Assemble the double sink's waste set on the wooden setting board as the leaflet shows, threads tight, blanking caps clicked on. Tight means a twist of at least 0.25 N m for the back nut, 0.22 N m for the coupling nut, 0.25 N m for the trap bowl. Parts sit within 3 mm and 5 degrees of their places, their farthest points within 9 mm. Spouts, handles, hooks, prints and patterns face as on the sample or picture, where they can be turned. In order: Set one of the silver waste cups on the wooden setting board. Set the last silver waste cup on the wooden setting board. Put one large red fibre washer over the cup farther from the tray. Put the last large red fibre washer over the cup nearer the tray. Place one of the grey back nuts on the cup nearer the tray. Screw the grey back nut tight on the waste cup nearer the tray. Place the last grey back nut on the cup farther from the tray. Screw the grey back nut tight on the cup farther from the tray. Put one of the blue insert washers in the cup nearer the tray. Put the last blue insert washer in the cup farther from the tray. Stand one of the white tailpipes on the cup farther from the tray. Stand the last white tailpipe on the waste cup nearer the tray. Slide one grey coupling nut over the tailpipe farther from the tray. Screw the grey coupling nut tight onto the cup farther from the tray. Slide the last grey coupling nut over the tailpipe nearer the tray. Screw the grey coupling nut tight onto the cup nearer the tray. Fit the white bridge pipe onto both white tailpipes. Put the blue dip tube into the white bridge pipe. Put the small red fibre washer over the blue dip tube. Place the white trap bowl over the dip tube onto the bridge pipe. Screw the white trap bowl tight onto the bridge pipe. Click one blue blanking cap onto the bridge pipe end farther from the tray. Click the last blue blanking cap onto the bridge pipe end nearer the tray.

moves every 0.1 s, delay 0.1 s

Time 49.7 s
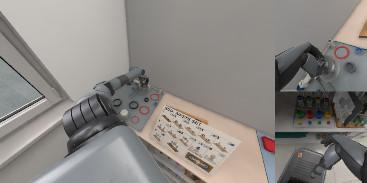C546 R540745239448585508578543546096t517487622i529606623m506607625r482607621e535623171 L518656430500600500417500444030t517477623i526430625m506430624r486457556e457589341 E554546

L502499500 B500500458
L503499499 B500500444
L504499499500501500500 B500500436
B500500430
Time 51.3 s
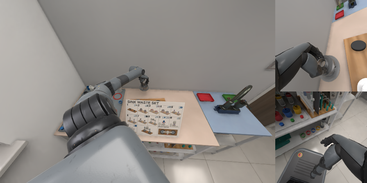C546 R540745239448585508578543546096t517487622i529606623m506607625r482607621e535623171 L518656430500600500417500445030t517477623i526430625m506430624r486457556e457589341 E554546

L500499500500499500500
hold
L500499499500500500500
R500500500
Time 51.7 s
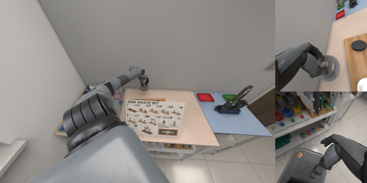C546 R540745239448585508578543546096t517487622i529606623m506607625r482607621e535623172 L517656430500600500417500444030t517477623i526430625m506430624r486457556e456589341 E554546

Lt505457480
hold
L508501495500503500500
L518503489500507500500
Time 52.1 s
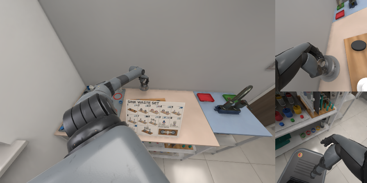C546 R540745239448585508578543546096t517487622i529606623m506607625r482607621e535623172 L518656429500600500417500445030t517477623i526430625m506430624r486457556e457589341 E554546

L530505482500510500500
L538507477500513500500
L543508474500515500500
L544508473500516500500
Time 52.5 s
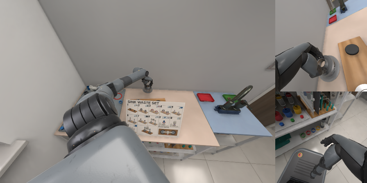C546 R540745239448585508578543546096t517487622i529606623m506607625r482607621e535623172 L531659421500600500409500459030t517477623i526430625m506430624r486457556e463592341 E554546

L544508473500516500500
L543508473500516500500
L542508474500516500500
L540509476500514500500
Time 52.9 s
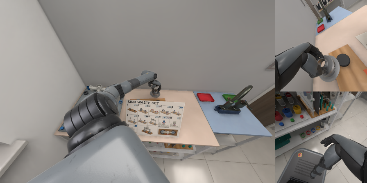C546 R540745239448585508578543546096t517487622i529606623m506607625r482607621e535623172 L550663410500600500402500482030t517477623i526430625m506430624r486457556e475594341 E554546

L531512481500511500500
L520516487500508500500
L510514494500505499500
L503510498
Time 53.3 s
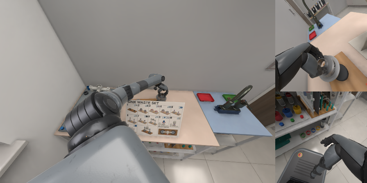C546 R540745239448585508578543546096t517487622i529606623m506607625r482607621e534623172 L562669403500600500400500498030t517477623i526430625m506430624r486457556e486594340 E554546

L499506500
L499503500
L500501500
L501500500
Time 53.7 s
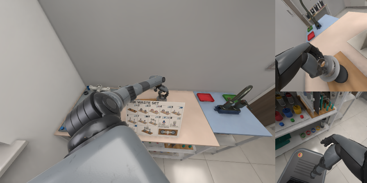C546 R540745239448585508578543546096t517487622i529606623m506607625r482607621e535623172 L563671402501600500400501499030t517477623i526430625m506430624r486457556e487594339 E554546

hold
hold
hold
hold
L493504495
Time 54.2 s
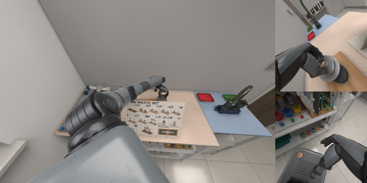C546 R540745239448585508578543546096t517487622i529606623m506607625r482607621e535623172 L563672403501600500400501499030t517477623i526430625m506430624r486457556e488594339 E554546

L487509490
L483511488499500500500
L484510490
L488510492
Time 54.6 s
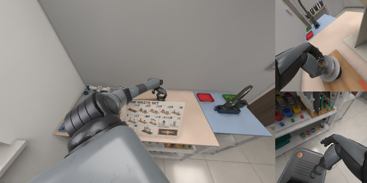C546 R540745239448585508578543546096t517487622i529606623m506607625r482607621e535623172 L557676398501600499400500498030t517477623i526430625m506430624r486457556e479598337 E554546

L494508495
L498505498
hold
hold
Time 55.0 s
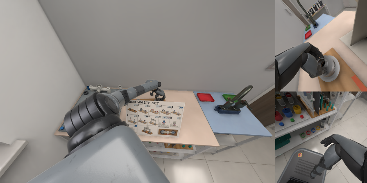C546 R540745239448585508578543546096t517487622i529606623m506607625r482607621e535623172 L555679397500600499400500498030t517477623i526430625m506430624r486457556e478599336 E554546

Lt507457481i498525491
hold
L500501500
L500503500
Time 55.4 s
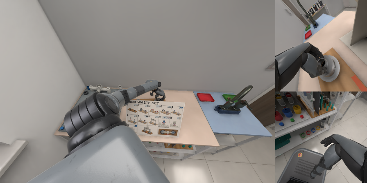C546 R540745239448585508578543546096t517487622i529606623m506607625r482607621e535623172 L555679397501600499400500498030t518477623i526430625m506430624r486457556e478599336 E554546

L500504499
L500504500
L500504500
L500504500
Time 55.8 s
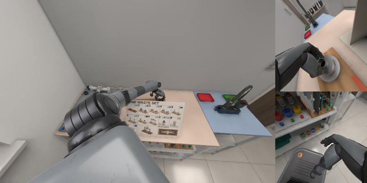C546 R540745239448585508578543546096t517487622i529606623m506607625r482607621e535623172 L555681397500600499400500498030t518477623i526430625m506430624r486457556e479599336 E554546

L500504500
L500504500
L501504500
L501504499
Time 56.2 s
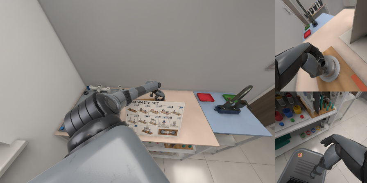C546 R540745239448585508578543546096t517487622i529606623m506607625r482607621e535623172 L555683397501600499400501498030t518477623i526430625m506431624r486457556e481599336 E554546

hold
R500500500
L500500500
hold
hold
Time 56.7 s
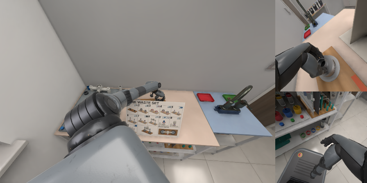C546 R540745239448585508578543546096t517487622i529606623m506607625r482607621e535623172 L555683397500600499400500499030t518477623i526430625m506431624r486457556e481599336 E554546

hold
Lt504457481m500522491
hold
Lt502476493i499513496m500512496
L499500500t501500500i500500501m500501500
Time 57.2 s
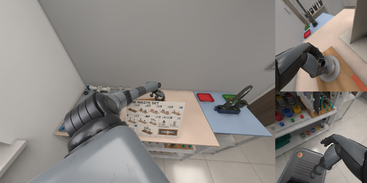C546 R540745239448585508578543546096t517487622i529606623m506607625r482607621e535623172 L555683397501600499400500498031t517477623i526430625m506430624r486457556e481599336 E554546

Lt501501500i500499500m500499500
Lt501501500i500498500m500499500
Lt500501500i500498500m500498500
Lt500502500i500498500m500498500
Lt499508500i501492500m500491500r500502504
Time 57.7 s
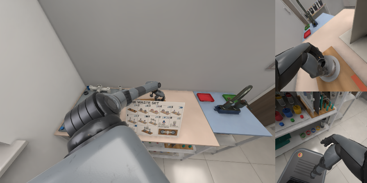C546 R540745239448585508578543546096t517487622i529606623m506607625r482607621e535623172 L555683397501600499400500498036t518481624i526427625m506428625r486457556e481600336 E554546

Lt499513500i501489500m500488500r500503506
Lt499512500i501492500m500492500r500503507
Lr500501506
Lt500499500m500499500r500500504
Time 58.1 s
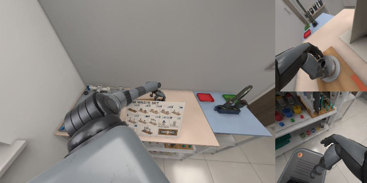C546 R540745239448585508578543546096t517487622i529606623m506607625r482607621e535623172 L555683397500600499400500498058t517492624i527418625m506418625r487460563e481599336 E554546

hold
Lt500496500r500500501
Lr500500501
L500497499
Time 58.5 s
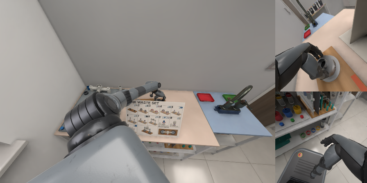C546 R540745239448585508578543546096t517487622i529606623m506607625r482607621e535623172 L555683397501600499400500498056t517490624i527417625m506417625r487460566e481600336 E554546

L500491499
L500486500
L500485500
L499489500
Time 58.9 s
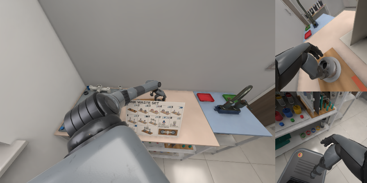C546 R540745239448585508578543546096t517487622i529606623m506607625r482607621e535623172 L555678397500600499400500498056t517490624i527417625m506417625r487460567e477599336 E554546

L500495500
hold
hold
hold
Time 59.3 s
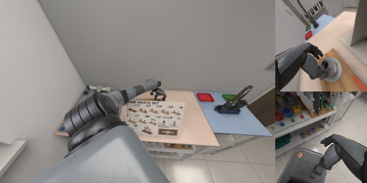C546 R540745239448585508578543546096t517487622i529606623m506607625r482607621e535623172 L555677397500600499400500498056t517490624i527417625m506417625r487460567e476599337 E554546

L499486500t500494500i500505500m500506500
L495473500500499500500t500489500i499510500m500511500
L478474502500495500500t500488500i499512500m500512500
L460485502500491500500t500489500i499513500m500512500
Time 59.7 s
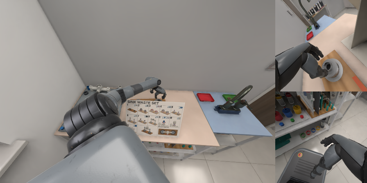C546 R539745239448585508578543546096t517487622i529606623m506607625r482607621e534623172 L551668397500600499400500495038t517481624i526426625m506426625r487460567e468598337 E554546

L450496503500488500500t500490500i499513500m500512500
L446503504500487500500t500491500i499507500m500506500
L446507504499487500500t500497500i500505500m500505500
L447507504499488500500t500497500
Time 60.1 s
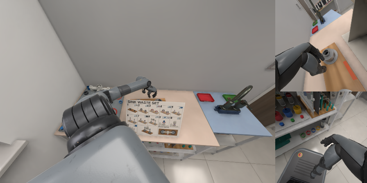C546 R540745239448585508578543546096t517487622i529606623m506607625r482607621e535623172 L529668399501600499403500477017t517471624i525437625m506436625r487460567e449597332 E554546

L447507502500488500500t500498499i500503499m500503499
L446507500500487500500t501491498i500505498m500505498r500500498
L446508496500487500500t500499500i500501500m500501500r500500501
L446508494500487500500t500500501i500498500r500500501
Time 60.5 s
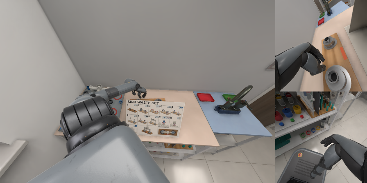C546 R540745239448585508578543546096t517487622i529606623m506607625r482607621e535623172 L506671399501600499409501459008t518465623i525441624m506441624r487460566e433595323 E554546

L447508492500487501500t499502501m500498501r500500501
L448507490500487501500
L448507487500488500500
L449507485500488500500
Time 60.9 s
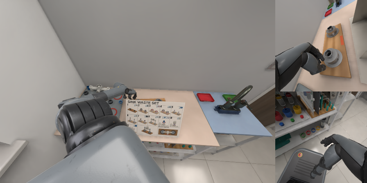C546 R540745239448585508578543546096t517487622i529606623m506607625r482607621e535623172 L482674394501600499418500442012t517468624i525439624m506439625r487460567e420592311 E554546

L449508482500487501500
L450508481500487501500
L450508481500487500500
L452509482500488500500
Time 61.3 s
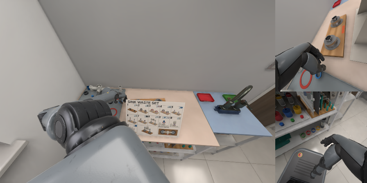C546 R540745239448585508578543546096t517487622i529606623m506607625r482607621e535623172 L461677386500600500431500427012t517468624i525439624m506439625r487460567e412589297 E554546

L457516483500488500500
L466521487500490500500
L481524493500494501500
L494524498
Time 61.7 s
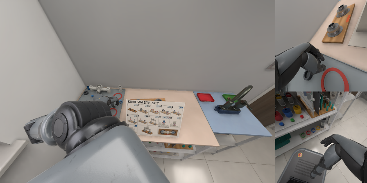C546 R540745239448585508578543546096t517487622i529606623m506607625r482607621e535623172 L446685380500600500442500418012t517468624i525439624m506439625r487460567e411591289 E554546

L500517500
L500509500
L501504500
hold
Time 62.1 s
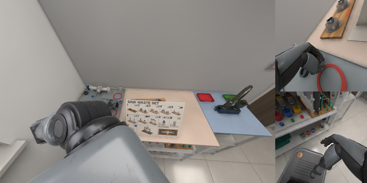C546 R540745239448585508578543546096t517487622i529606623m506607625r482607621e535623171 L446691380500600500442500418012t517468624i525439624m506439625r487460567e413593290 E554546

hold
hold
hold
L499504499
L498508498
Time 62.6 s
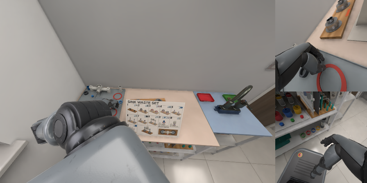C546 R540745239448585508578543546096t517487622i529606623m506607625r482607621e535623172 L446691380500600500442500418012t517468624i525439624m506439625r487460567e413593290 E554546

L498509498
L499507499
L500506500
L501505501
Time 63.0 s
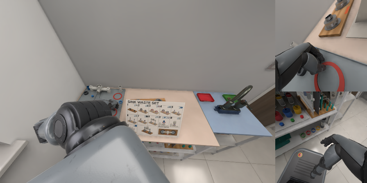C546 R540745239448585508578543546096t517487622i529606623m506607625r482607621e535623172 L445695380500600500442500418012t517468624i525439624m506439625r487460567e414594291 E554546

L501504501
L500505500
hold
hold
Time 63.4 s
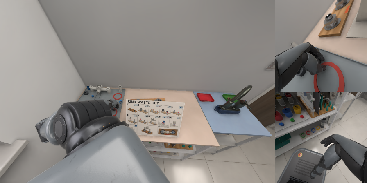C546 R540745239448585509578543546096t517487622i529606623m506607625r482607621e535623172 L445695380500600500442500418013t516468624i525439624m506439625r487460567e414595292 E554546

Lt501494500i500504500m500505500
hold
Lt500494500i500504500m500506500
L500506500t500493499i500504500m500506499
Lt500492499i500504500
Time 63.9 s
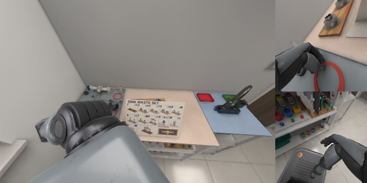C546 R540745240448585509578543546096t517487622i529606623m506607625r482607621e535623173 L445695380499600500442500418005t516466625i524443624m506446625r487460567e414595293 E554546

Lt500491499i500504500m500503500
L500504501t501495499i500502500m500501500
L500501501t501493497i500501499m500502499r500500499
L500496501t502489496i500502499m500504498r500500497
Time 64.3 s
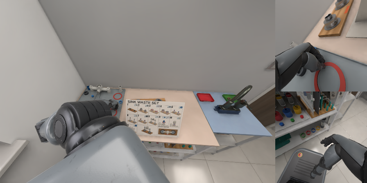C546 R540745239448585509578543546096t517487622i529606623m506607625r482607621e535623172 L445695380499600500442499418000t516461624i524447624m506448625r487460567e414595292 E554546

L500491500t502487495i500505498m500506497
L500490499r500500497
Lr500500497
Lr500500497
